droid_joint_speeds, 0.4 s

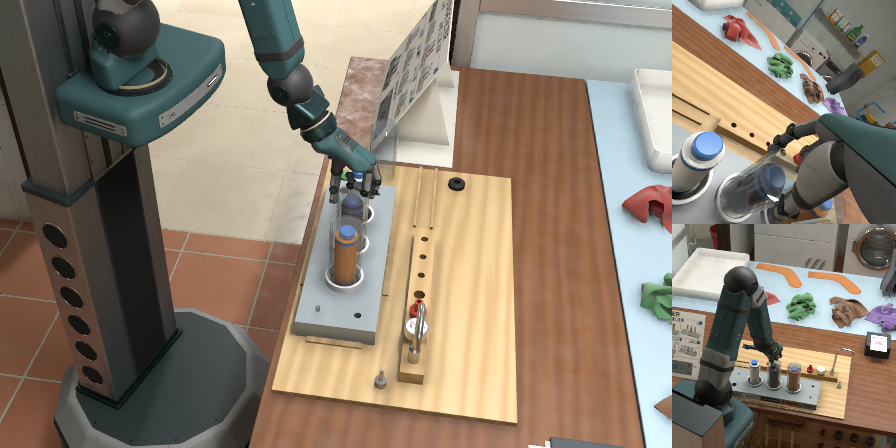R joints -1 25 138 -20 0, 489 26 176, 0 0 -100, 100 2 0, 24, tips -4 20 125, 36 74 126, 6 44 70. Torso joints 776. Base. Camera 923 -1009 1096, -31 68 -66, 90 43 3

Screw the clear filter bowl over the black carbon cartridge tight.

[0.00, 0.00, 0.00, 0.00, 0.00, 0.83, 0.022, -0.003, -0.008, -0.019, 0.007, 0.001, 0.000, 0.000, 0.000, 0.000, 0.000, 0.000, 0.000]
